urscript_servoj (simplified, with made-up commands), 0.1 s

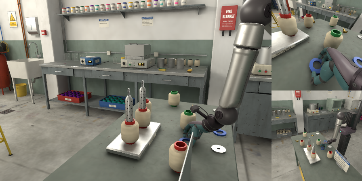R joints -36 63 -2 108 78 -40 30, 512 149 2, 42 20 -88, 41 -91 -1, 33, tips 16 13 111, 16 78 110, 6 44 65, -10 41 58, -21 40 53. Torso joints 810. Base. Camera 399 922 456, 40 -88 -28, -91 -41 -1
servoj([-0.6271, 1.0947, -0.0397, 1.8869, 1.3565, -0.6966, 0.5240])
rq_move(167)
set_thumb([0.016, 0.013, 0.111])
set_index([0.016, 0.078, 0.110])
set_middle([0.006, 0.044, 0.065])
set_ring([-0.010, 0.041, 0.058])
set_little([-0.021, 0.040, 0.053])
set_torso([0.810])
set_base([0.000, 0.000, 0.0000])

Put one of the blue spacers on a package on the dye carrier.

servoj([-0.6288, 1.0822, -0.0389, 1.8927, 1.3676, -0.6986, 0.5114])
rq_move(207)
set_thumb([0.015, 0.024, 0.110])
set_index([0.017, 0.068, 0.107])
set_middle([0.006, 0.044, 0.064])
set_ring([-0.010, 0.041, 0.057])
set_little([-0.021, 0.041, 0.052])
